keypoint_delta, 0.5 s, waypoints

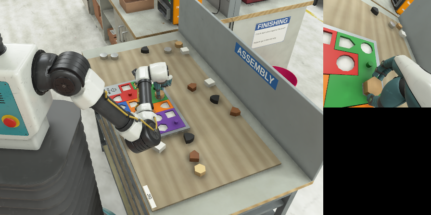R -9 965 1145, 0 100 0, 13 0 99, 35, tips 15 21 124, 24 71 125, 6 71 125, -10 43 56, -22 41 51. Base. Camera 1021, 0 68 73, 100 0 0

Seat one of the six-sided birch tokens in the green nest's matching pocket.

R500510500502499515498500486t501513497i500493499m499492498r500500500l501499501
